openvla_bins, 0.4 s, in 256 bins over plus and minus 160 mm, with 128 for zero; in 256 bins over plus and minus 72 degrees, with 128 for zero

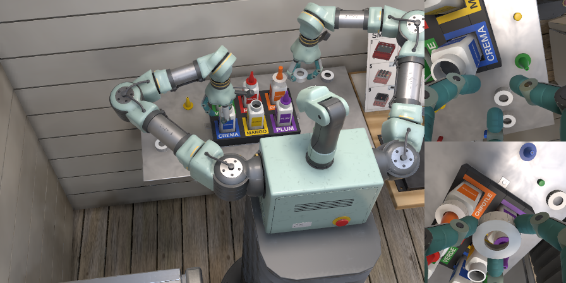R 287 -222 1719, -3 56 83, 18 82 -55, 41, tips 0 -27 146, 26 15 146, -25 15 146. L 27 -88 1678, 2 57 82, 34 76 -55, 35, tips 0 25 147, 22 -13 146, -22 -13 146. Base. Camera 1497, -2 -58 -81

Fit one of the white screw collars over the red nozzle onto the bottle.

69 97 103 127 104 94 48 128 128 128 128 128 128 128 128 128 109 184 154 128 146 151 63 128 128 128 128 128 128 128 128 128 128 128 128
